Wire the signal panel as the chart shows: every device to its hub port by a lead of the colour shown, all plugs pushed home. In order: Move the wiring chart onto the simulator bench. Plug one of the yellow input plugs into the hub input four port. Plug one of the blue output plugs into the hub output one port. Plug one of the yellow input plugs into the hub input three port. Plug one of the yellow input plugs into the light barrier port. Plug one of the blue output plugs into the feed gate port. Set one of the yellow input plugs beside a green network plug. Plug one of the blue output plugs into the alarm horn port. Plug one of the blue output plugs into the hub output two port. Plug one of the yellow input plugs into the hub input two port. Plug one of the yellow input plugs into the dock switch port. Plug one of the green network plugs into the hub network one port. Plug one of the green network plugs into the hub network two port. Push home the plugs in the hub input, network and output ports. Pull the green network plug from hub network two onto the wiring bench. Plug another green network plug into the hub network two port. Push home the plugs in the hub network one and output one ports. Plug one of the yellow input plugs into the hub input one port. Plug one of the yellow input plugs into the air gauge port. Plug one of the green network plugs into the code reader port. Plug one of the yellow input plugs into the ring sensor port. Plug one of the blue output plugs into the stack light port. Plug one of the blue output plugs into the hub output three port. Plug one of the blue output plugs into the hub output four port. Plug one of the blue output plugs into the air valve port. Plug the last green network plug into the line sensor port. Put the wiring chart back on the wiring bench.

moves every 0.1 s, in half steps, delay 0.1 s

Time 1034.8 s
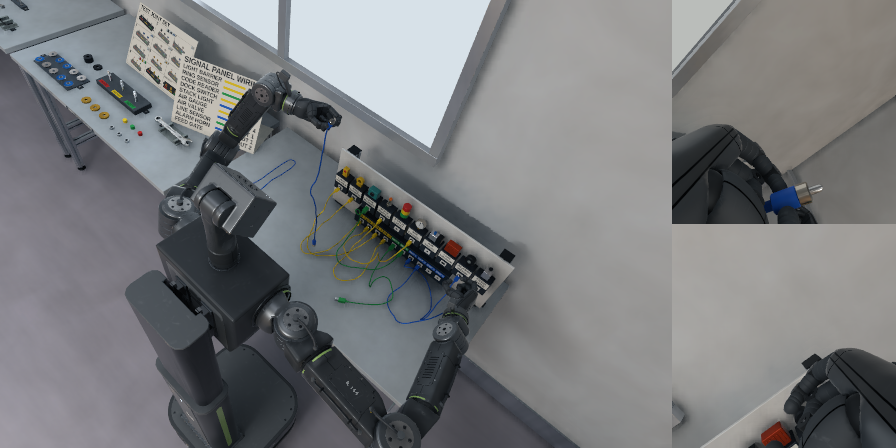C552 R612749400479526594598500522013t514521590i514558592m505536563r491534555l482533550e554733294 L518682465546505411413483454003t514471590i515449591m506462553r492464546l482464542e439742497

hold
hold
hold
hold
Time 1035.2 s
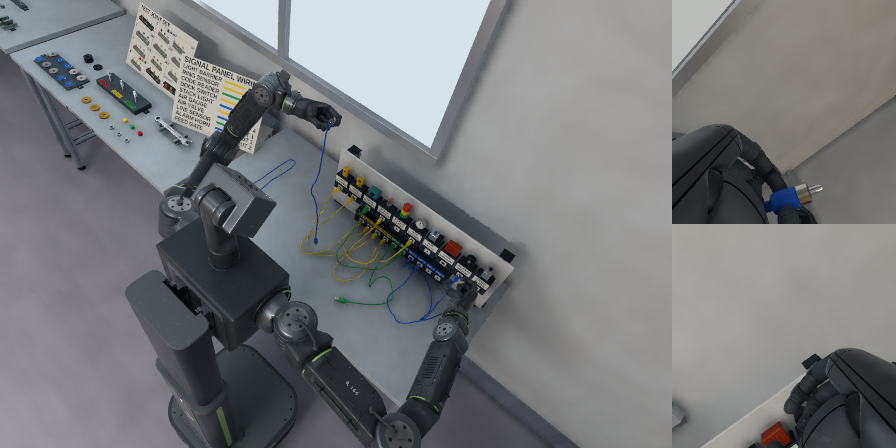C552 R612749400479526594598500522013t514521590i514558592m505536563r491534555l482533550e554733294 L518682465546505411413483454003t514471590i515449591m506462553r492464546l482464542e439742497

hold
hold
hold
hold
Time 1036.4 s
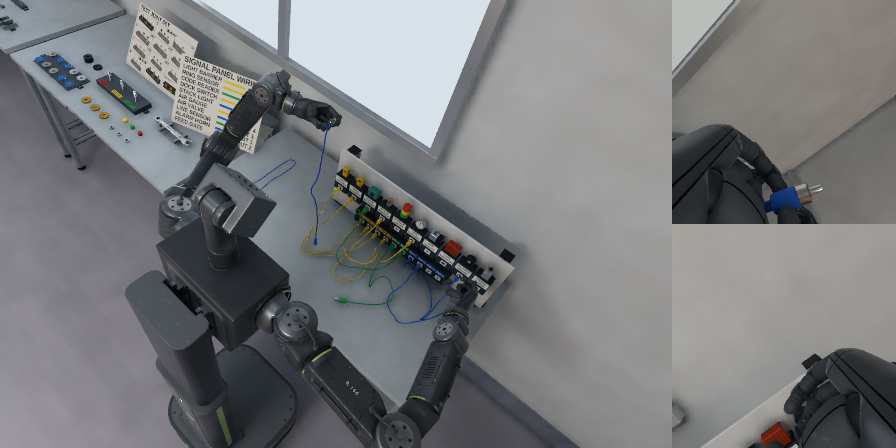C552 R612749400479526594598500522013t514521590i514558592m505536563r491534555l482533550e554733294 L518682465546505411413483454003t514471590i515449591m506462553r492464546l482464542e439742497

hold
hold
hold
hold
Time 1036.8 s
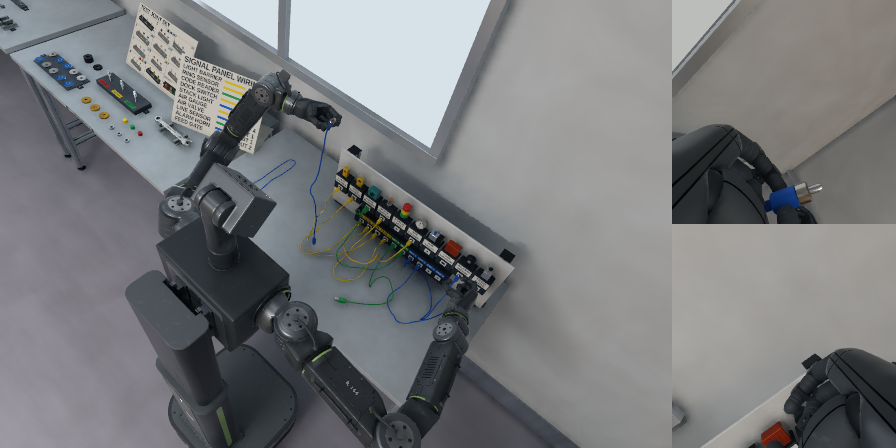C552 R612749400479526594598500522013t514521590i514558592m505536563r491534555l482533550e554733294 L518682465546505411413483454003t514471589i515449591m506462553r492464546l482464542e439742497

hold
hold
hold
hold
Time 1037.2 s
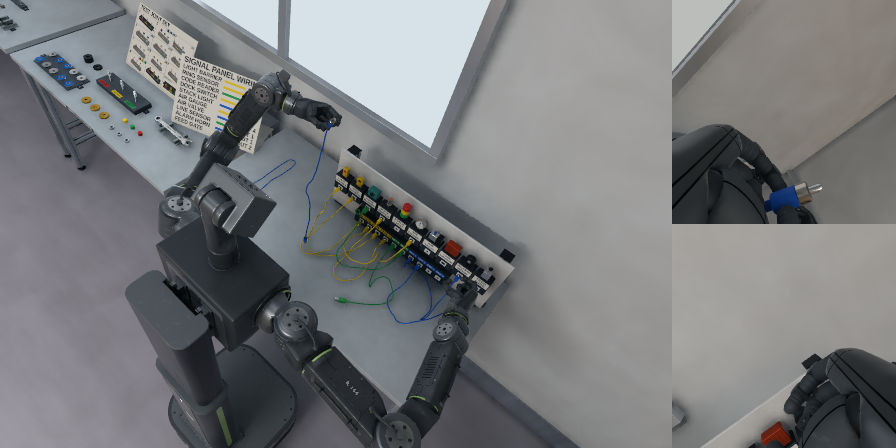C552 R612749400479526594598500522013t514521590i514558592m505536563r491534555l482533550e554733294 L518682465546505411413483454003t514471589i515449591m506462553r492464546l482464542e439742497

hold
hold
hold
hold
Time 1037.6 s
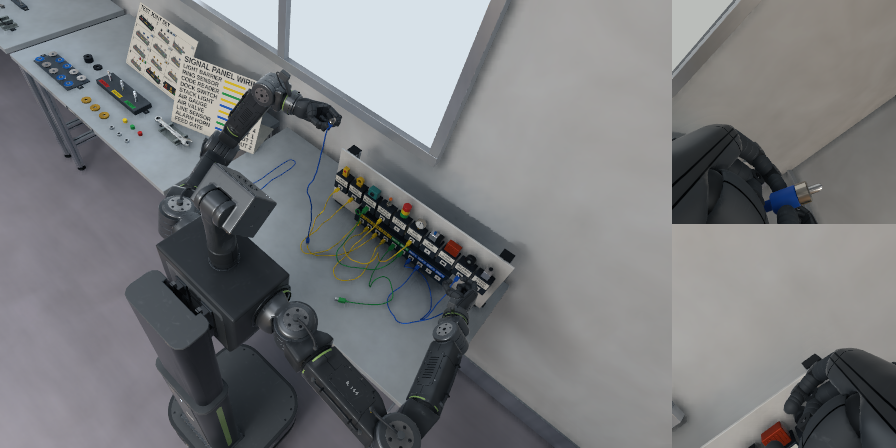C552 R612749400479526594598500522013t514521590i514558592m505536563r491534555l482533550e554733294 L518682465546505411413483454003t514471589i515449591m506462553r492464546l482464542e439742497

hold
hold
hold
hold
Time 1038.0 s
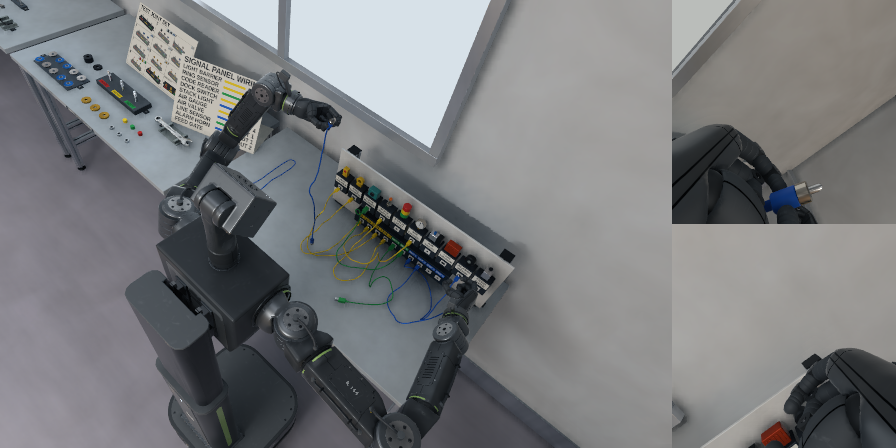C552 R612749400479526594598500522013t514521590i514558592m505536563r491534555l482533550e554733294 L518682465546505411413483454003t514471589i515449591m506462553r492464546l482464542e439742497

hold
hold
hold
hold
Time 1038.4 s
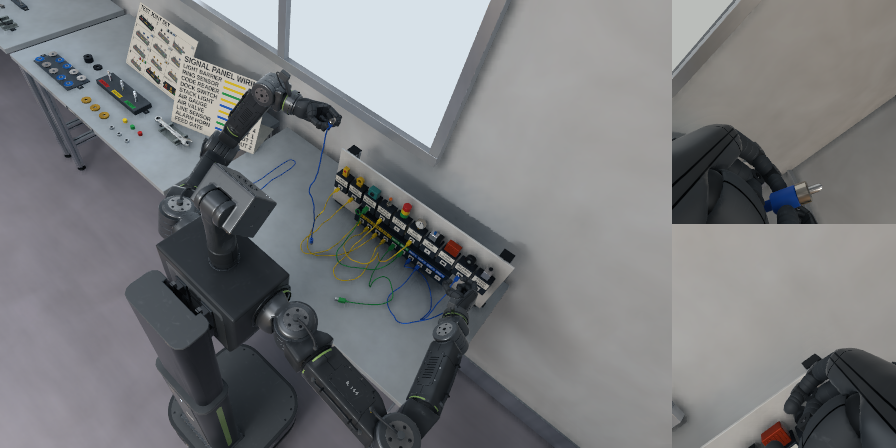C552 R612749400479526594598500522013t514521590i514558592m505536563r491534555l482533550e554733294 L518682465546505411413483454003t514471589i515449591m506462553r492464546l482464542e439742497

hold
hold
L489504494501502501500
L481510488501506501500
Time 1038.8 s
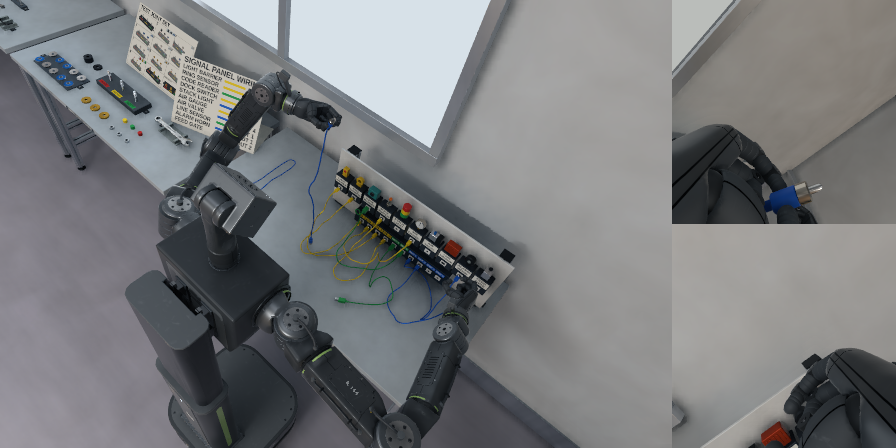C552 R612749400479526594598500522013t514521590i514558592m505536563r491534555l482533550e554733294 L518682465546505411413483454003t514471589i515449591m506462553r492464546l482464542e439742497

L476516482504508502500
L474518480504510502500e476508503
L473518479504510502500e471502504
L471520480503510503500e469502504
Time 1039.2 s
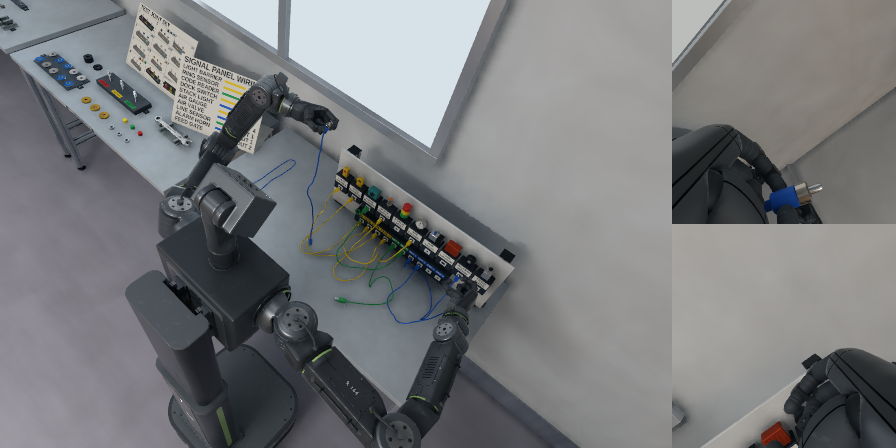C552 R612749400479526594598500522013t514521590i514558592m505536563r491534555l482533550e554733294 L516684463543507410411483457003t514471589i515449591m506462553r492464546l482464542e437743497

L471520480503510503500e477506502
L471520480505512503500e484508501
L474520480505512503500e489512499
L474520480505512503500e489512499
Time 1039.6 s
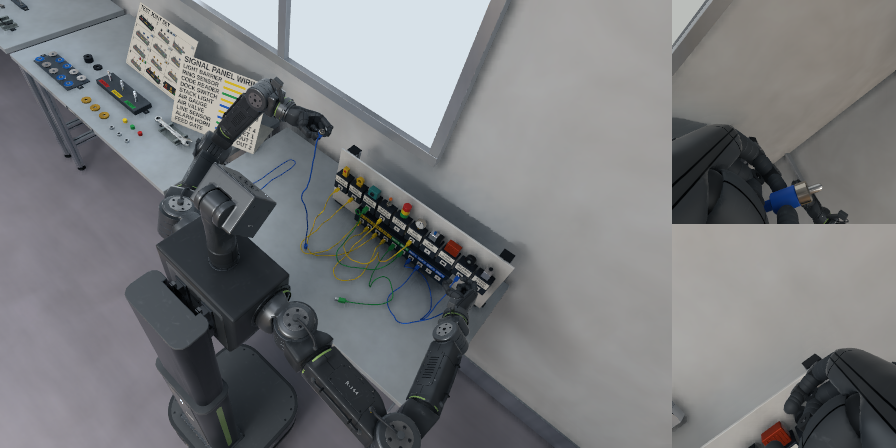C552 R612749400479526594598500522013t514521590i514558592m505536563r491534555l482533550e554733294 L512687460538509408410482461003t514471589i515449591m506462553r492464546l482464542e433743498

L477522480504510502500
L476524482504510502500t501496499
L477526480504510502500
L480530483505510503500e476510500
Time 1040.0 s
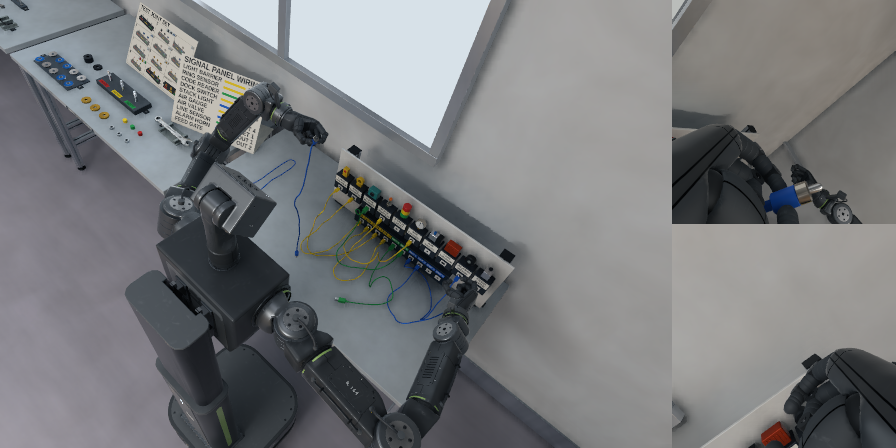C552 R612749400479526594598500522013t514521590i514558592m505536563r491534555l482533550e554733294 L509691457533512406408482466003t514471589i515449591m506462553r492464546l482464542e431745498

L483540483505506503500e460506501
L484548485507500505500
L487554488507494505500
L492558491507492505500
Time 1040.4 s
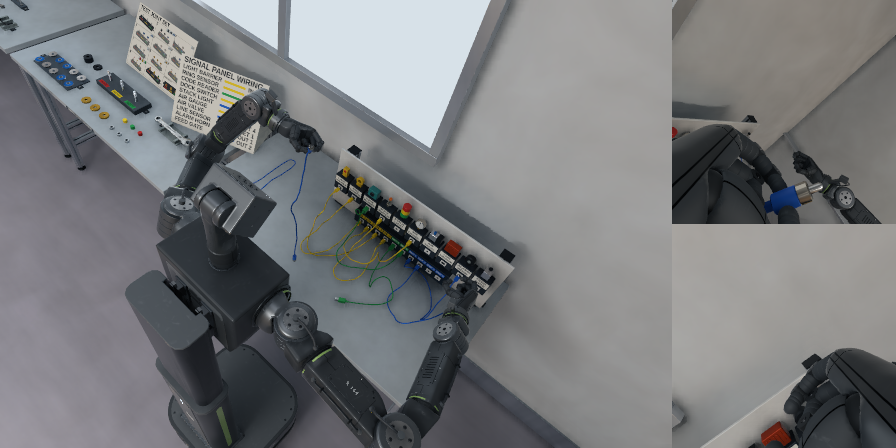C552 R612749400479526594598500522013t514521590i514558592m505536563r491534555l482533550e554733294 L506696454529515405407482468003t514471590i515449591m506462553r492464546l482464542e426747498

L499558490507492505500
L506560489507492505500
L515566481507490505500
L526574475510488505500
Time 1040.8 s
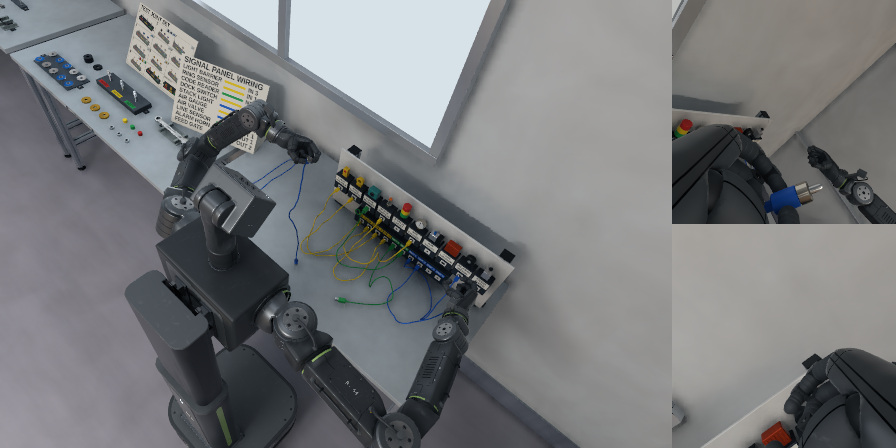C552 R612749400479526594598500522013t514521590i514558592m505536563r491534555l482533550e554733294 L506706453533518407409481464003t514471590i515449591m506462553r492464546l482464542e421750497

L539580463511486506500
L549584453511486506500t500494498
L558584445512484508500t500493497i501506497
L561584443511484509500t501492497i502507496
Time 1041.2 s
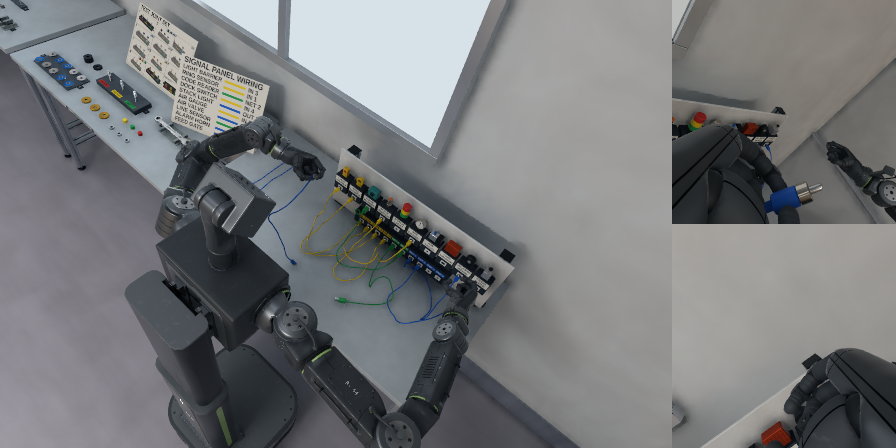C552 R612749400479526594598500522013t514521590i514558592m505536563r491534555l482533550e554733294 L512717448538524411412480457003t514471590i515449591m506462553r492464546l482464542e420753496

L563584441511484509500t501491496i501509495
L564584446511482509500t502490496i502510495
L568586456511482509500t502489495i502510495
L571586471511480509500
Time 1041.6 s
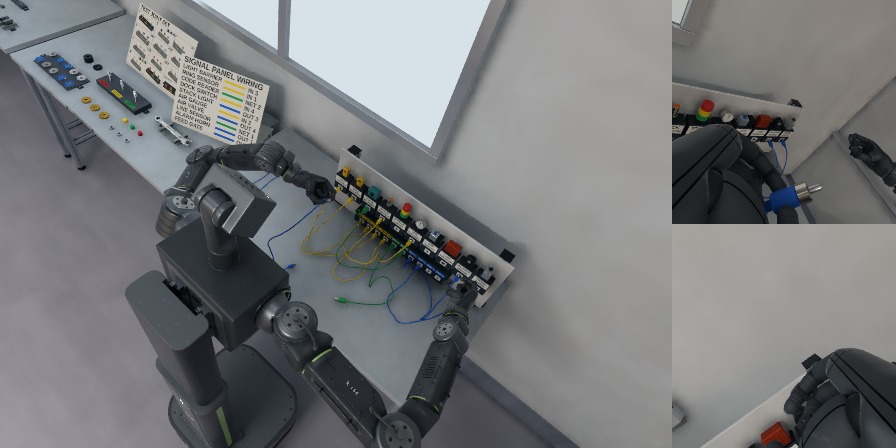C552 R612750400479526594598500522013t514521590i514558592m505536563r491534555l482533550e554733294 L522731440544531415417478449002t514470590i515450591m506462553r492464546l482464542e428756495

L574586493511478509500
L576586510511474509500
L578584524509474508500
L578584530508474509500
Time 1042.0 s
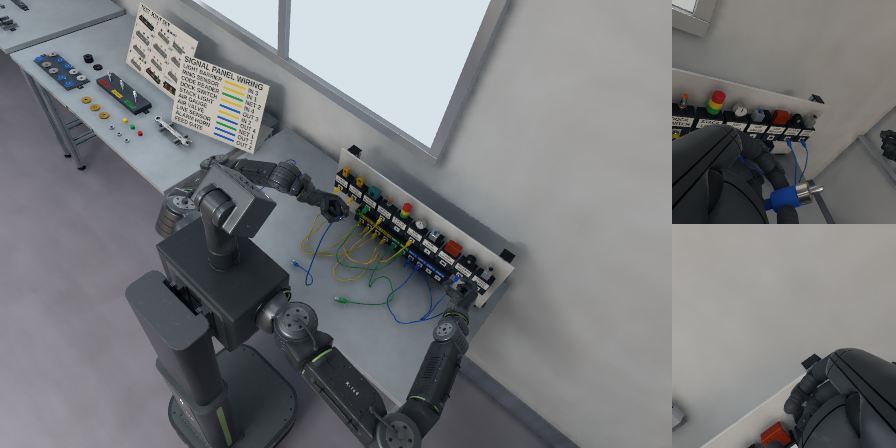C552 R612750400479526594598500522013t514521590i514558592m505536563r491534555l482533550e554733294 L534744437551537422424478440002t514470590i517450591m506462553r492464546l482464542e438762492

L579584534508474509500
L576582534508474509500
L568572531507476507500
L554556524505480506500
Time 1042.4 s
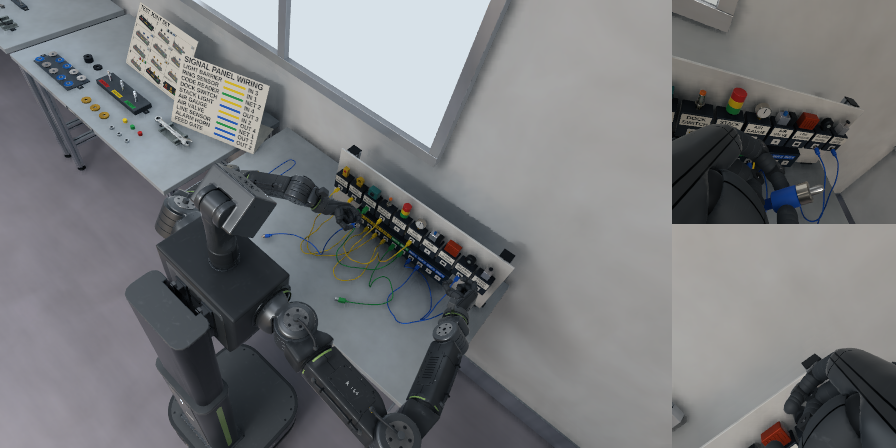C552 R612750400479526594598500522013t514521590i514558592m505536563r491534555l482533550e554733294 L546757442558543431433477430002t514470590i517450591m506462553r492464546l482464542e444767488

L533536516
L516520509503492503500
hold
Lt502493497i499507497
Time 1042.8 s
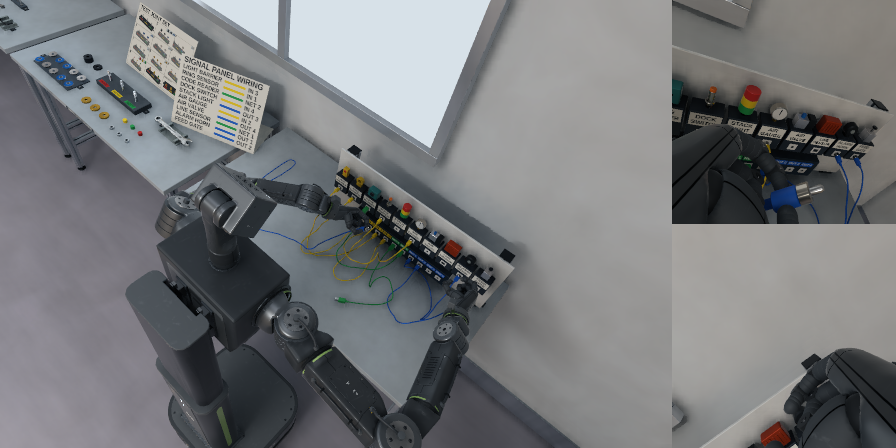C552 R612750400479526594598500522013t514521590i514558592m505536563r491534555l482533550e554733294 L553764445562546436439477424002t514470590i517450591m506462553r492464546l482464542e448770485

Lt502496498i499504498
hold
hold
hold
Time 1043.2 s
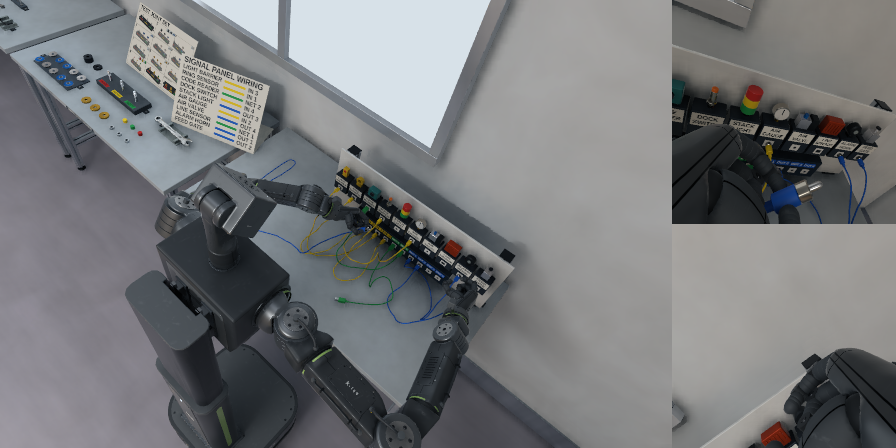C552 R612750400479526594598500522013t514521590i514558592m505536563r491534555l482533550e554733294 L554765446563546437440477423003t515471590i515449591m506462553r492464546l482464542e449770484

hold
hold
L497498500
hold
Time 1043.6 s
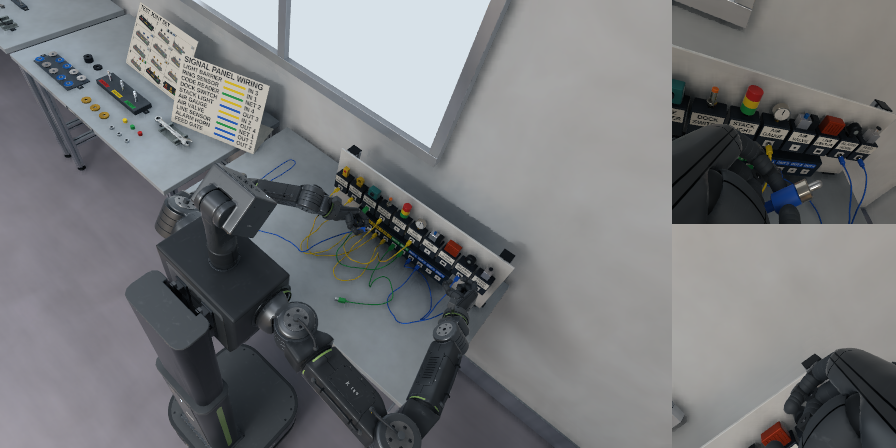C552 R612749400479526594598500522013t514521590i514558592m505536563r491534555l482533550e554733294 L554765446563546437440477423003t515471590i515449591m506462553r492464546l482464542e449770484

hold
hold
hold
hold
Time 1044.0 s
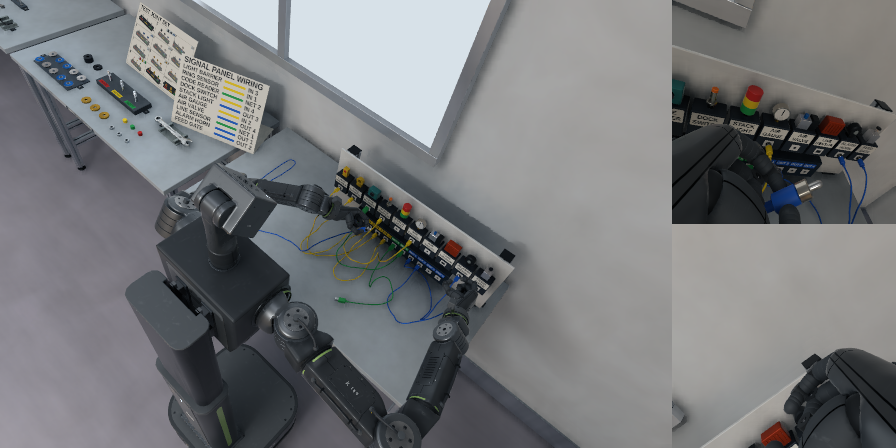C552 R612750400479526594598500522013t514521590i514558592m505536563r491534555l482533550e554733294 L554765446563546437440477423003t515471590i515449591m506462553r492464546l482464542e449770484

hold
hold
hold
hold
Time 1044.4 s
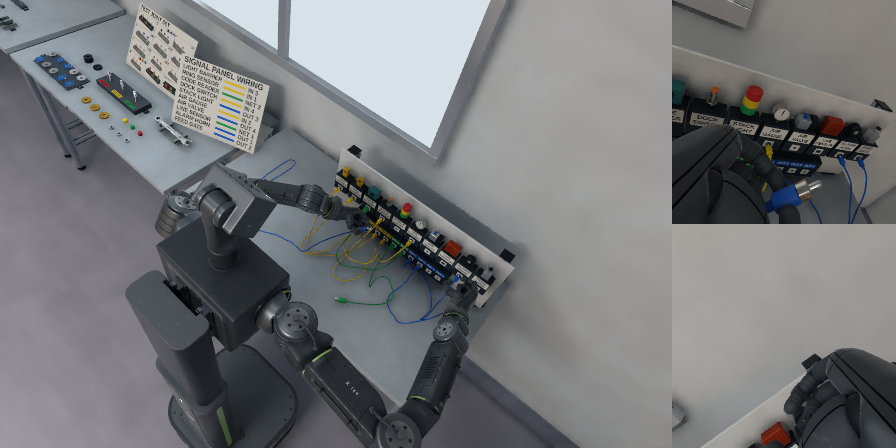C552 R612750400479526594598500522013t514521590i514558592m505536563r491534555l482533550e554733294 L554765446563546437440477423003t515471590i515449591m506462553r492464546l482464542e449770484

hold
hold
hold
hold
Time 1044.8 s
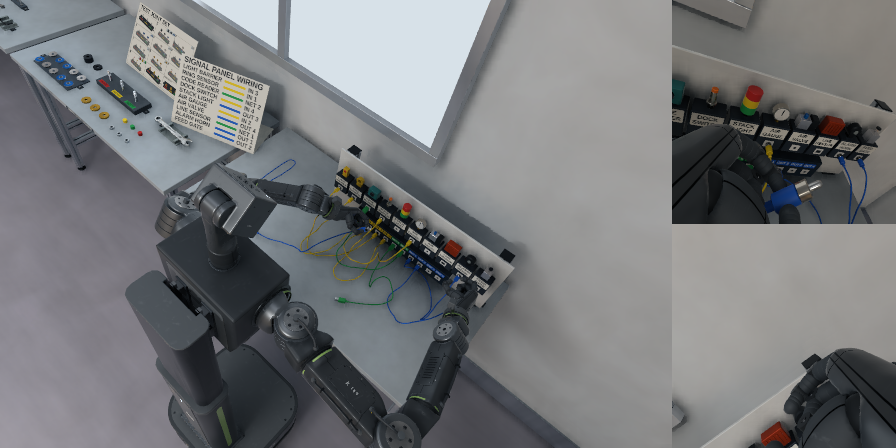C552 R612750400479526594598500522013t514521590i514558592m505536563r491534555l482533550e554733294 L554765446563546437440477423003t515471590i515449591m506462553r492464546l482464542e449770484

hold
L496498501
hold
L494498503 B500499500
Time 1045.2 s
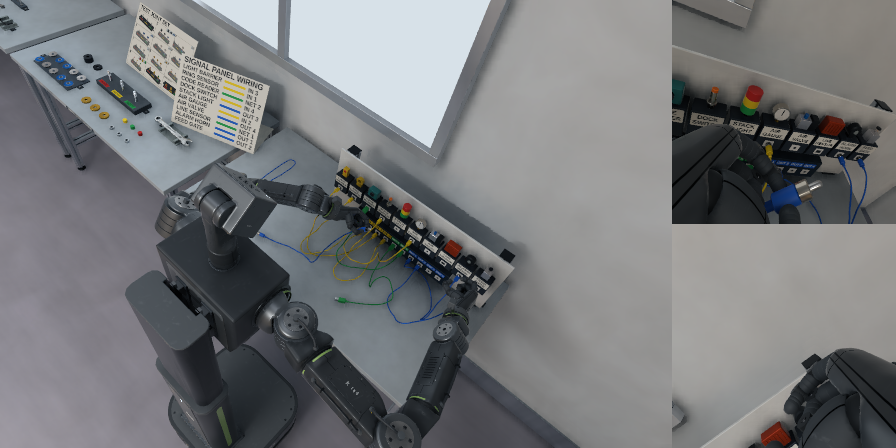C552 R612750400479526594598500522013t514521590i514558592m505536563r491534555l482533550e554733294 L554765446563546437440477423003t515471590i515449591m506462553r492464546l482464542e449770484

L493498504 B500497500
L493498504 B500496500
L491498505 B500496500
L490498506e493492507 B500496500
